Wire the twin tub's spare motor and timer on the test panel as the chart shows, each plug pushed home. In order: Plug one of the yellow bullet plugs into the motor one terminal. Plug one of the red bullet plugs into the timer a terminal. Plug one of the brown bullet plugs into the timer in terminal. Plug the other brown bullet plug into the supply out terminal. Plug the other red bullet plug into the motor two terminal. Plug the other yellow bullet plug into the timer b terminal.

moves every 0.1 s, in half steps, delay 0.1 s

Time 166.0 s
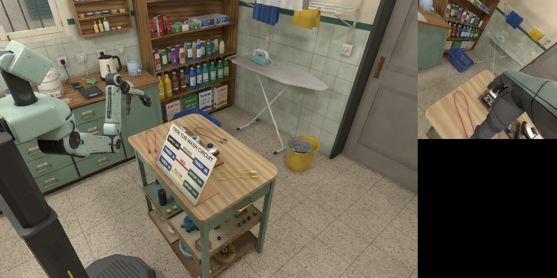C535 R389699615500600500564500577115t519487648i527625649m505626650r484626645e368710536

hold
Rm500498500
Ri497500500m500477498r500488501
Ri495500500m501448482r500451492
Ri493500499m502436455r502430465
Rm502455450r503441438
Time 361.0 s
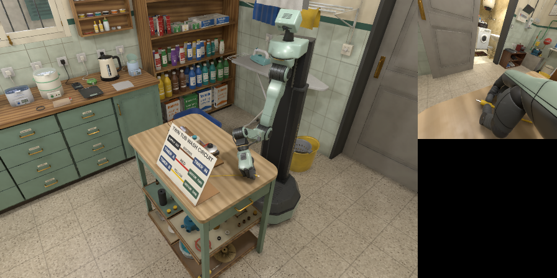C535 R563767530537592487477495403000t523543628i525566630m508554576r487551568e592756628

R500478500
R500486500m500499501
R500494500
hold
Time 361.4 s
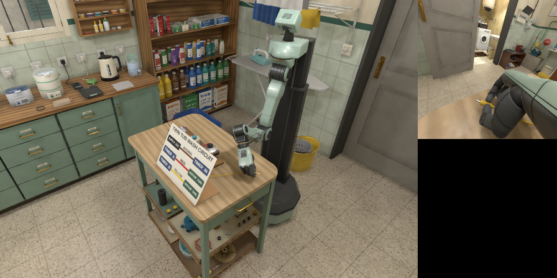C535 R563762530537592487477495403000t523542628i525566630m508554575r487552566e591755626

hold
R496494499499498504500
R490488499499498508500
R482480495496500512500
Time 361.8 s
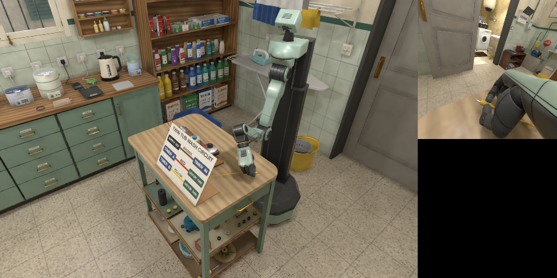C535 R562761530536592487478495403000t523542628i525566630m508554575r487552566e591755626

R473470494495500518500
R465458493494498523500
R459452492494498529500
R451444491491496533500
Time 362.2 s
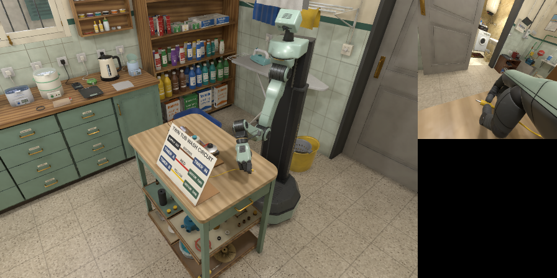C535 R555754528521596483480488403000t523542628i525566630m508554575r487552566e588754623

R447440490489494535500
R445440490488494537500
R445440492488494537500
R442442495488490537500
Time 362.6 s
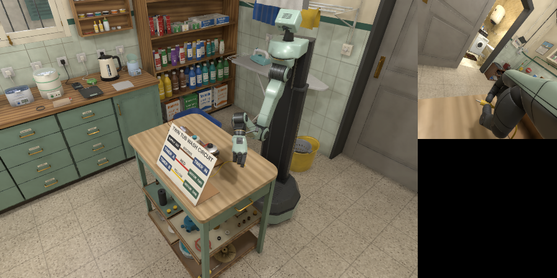C535 R541741526495597476489476404000t523542628i525566630m508554575r487552566e584751618

R439446501488488537500t501509496r500500501
R434450506491488535500t502511495i502491495
R431454512493486535500t501512494i502489494
R428458520495484536500t502514493i503487493
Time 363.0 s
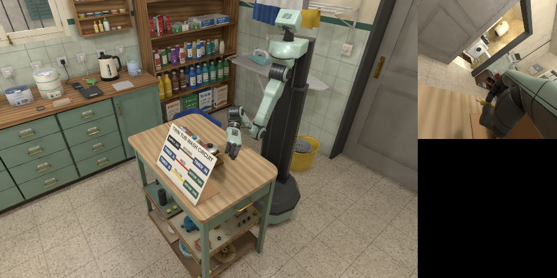C535 R526729526472590468506468405000t523542628i525566630m508554575r487552567e578748616

R425464527497482536500t502516491i503486491
R422466533497482536500t502517490i503484490
R421468539495482534500
R423472545495482534500t502519490i503482490
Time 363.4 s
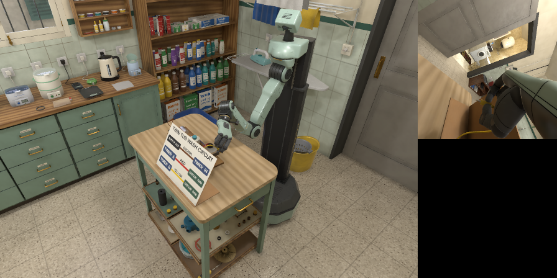C535 R509720533453579460528470409000t523543628i526566631m508554575r487552567e570745618

R423478553495480534500
R426484562495480532500
R427488570495480532500
R430494578495478532500
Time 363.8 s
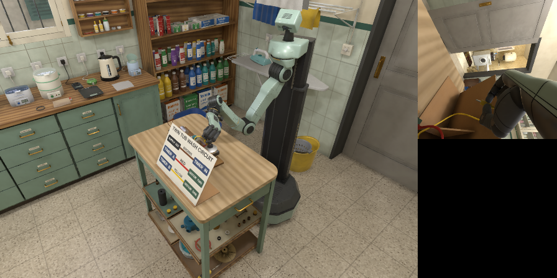C535 R491715545442564449548477416000t523543628i525566631m508554575r487552567e561743625

R431498585494478529500
R432500587492480525500
R432502589493484521500
R434504591493486517500
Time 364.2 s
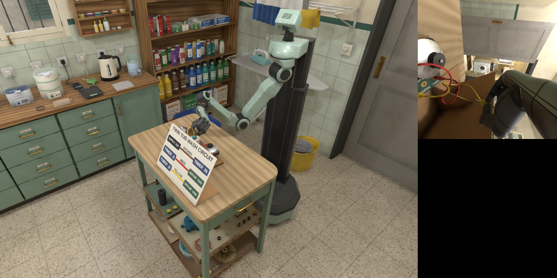C535 R476713564439547436566485426000t523543629i525566631m508554575r487552567e554741637

R436506592492486513500t503517490i504484490
R438506592493490509500t502513493i502488493m500501499r500500499
R439508594495492507500
R446514589497492506500t501509495i501492496
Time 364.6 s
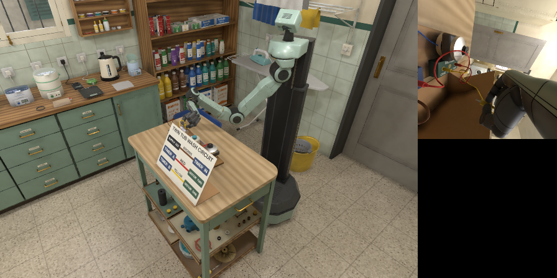C535 R462714585442537428574487434000t523543629i525566631m508554575r487552567e546736648

R453524584497494506500t501511494i502490495m500500501
R463538573499496504500t502513493i503489493r500500501
R472550563499496504500t501509495i501492496
R482558550501498504500t501511494i501490494
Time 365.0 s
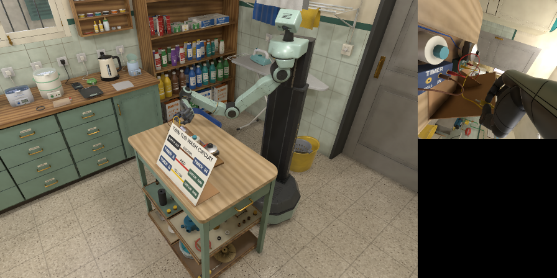C535 R453721603444533424578489438000t523543629i527566632m508555575r487552567e540731658

R490562539501498504500t502513493i501488493
R498560526t502515492i503487492
R504552517504500501500t502513493i501488493
R505538509t502512493
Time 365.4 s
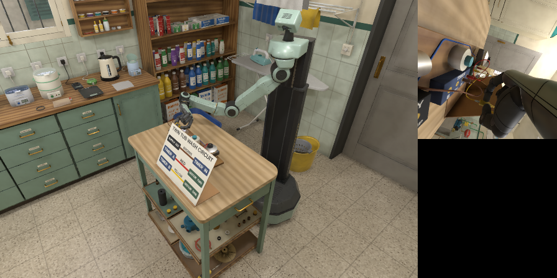C535 R452734611445532423579491440000t523542629i531566632m508555576r487552567e541731662

R503524505502500502500t503511494i496490493m500500499
R502512502t503509495i498491494
R500502502502500500500i499491495
R500498500i500492495m500499501
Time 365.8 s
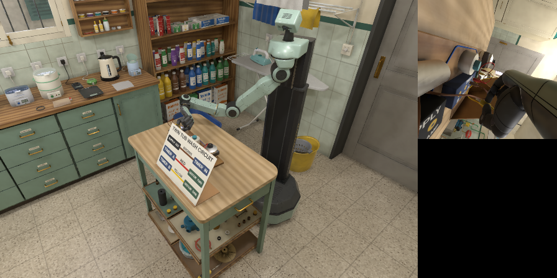C535 R452739612445532423579493440000t523542629i525566631m508555575r487552567e542732663

hold
hold
hold
hold
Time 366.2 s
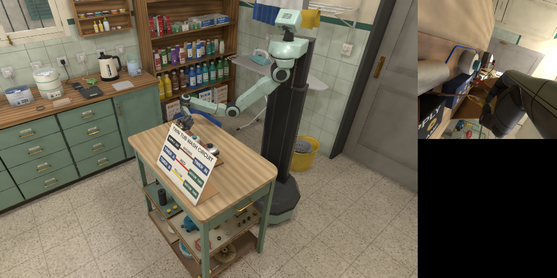C535 R452739612445532423579493440000t524542629i525566631m508554576r487552567e542732662

R500502500
R502510500502498500500
R504520499504496501500
R504530499506496501500
R504536499508496501500
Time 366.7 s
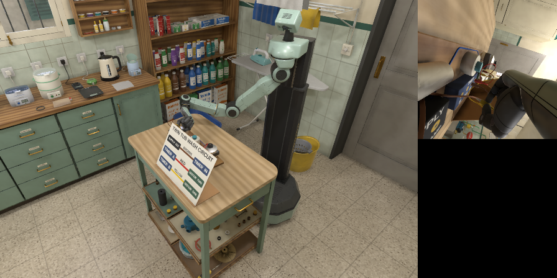C535 R453741612446533423580494441000t524542629i525566631m508554576r487552567e542732662

R502532500
R496524499
R488514500
R482504501
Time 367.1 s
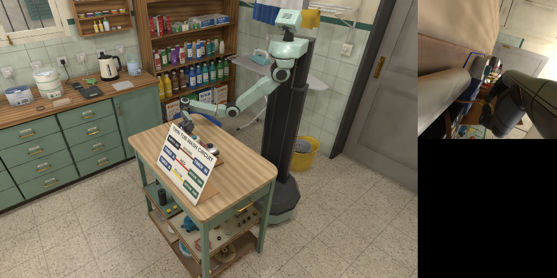C535 R453748612447536423581496442000t524542629i525566631m508554576r487552567e542732662

R477500503
R477498503
R486500502
R496498499
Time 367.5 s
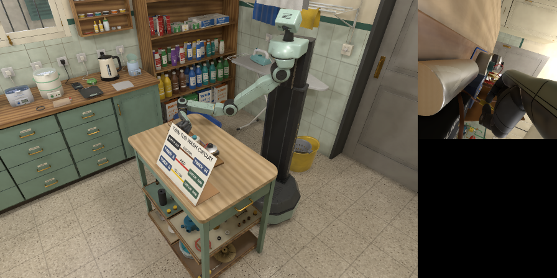C535 R448749612447536423582496442000t524542629i525566631m508554576r487552567e537727662

R510498498
R521498497
R519498497
R512498498500500502500
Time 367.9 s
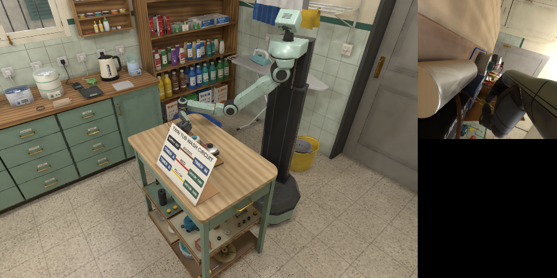C535 R450748612447536423581496442000t524542629i525566631m508554576r487552567e539729662

R508500499
hold
hold
R500502500
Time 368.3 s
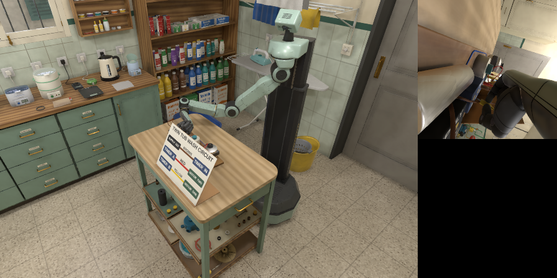C535 R452748612447536423581497442000t524542629i525566631m508554576r487552567e541731662

R500504500502498500500
R500506502
R500508502502500502500
R504508503
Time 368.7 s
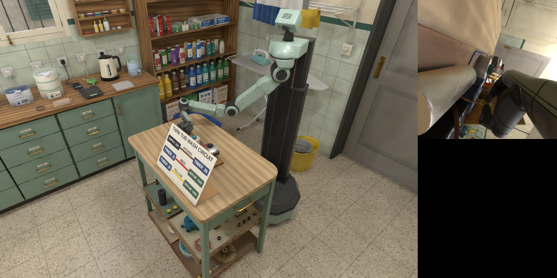C535 R451749612447536423582498443000t524542629i525566631m508554576r487552567e540730662

R506504503
R505504505t502511495i502492496
R505504505t501510495
Rt502512494i502490495
